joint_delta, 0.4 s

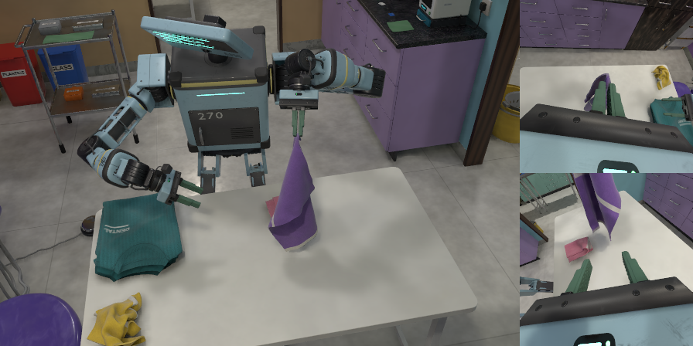R joints 79 41 -53 97 109 -62 -44, 520 -77 1073, 5 86 -50, 100 -7 0, 55. L joints 128 54 -70 114 78 -90 51, 516 243 1305, 73 -10 -67, -14 -99 -1, 5. Torso joints 468. Base. Camera 1696 139 2172, -76 -1 -65, 3 100 -5

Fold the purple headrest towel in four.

R500499500499499500500500 L499501500500500501499501 B464568518
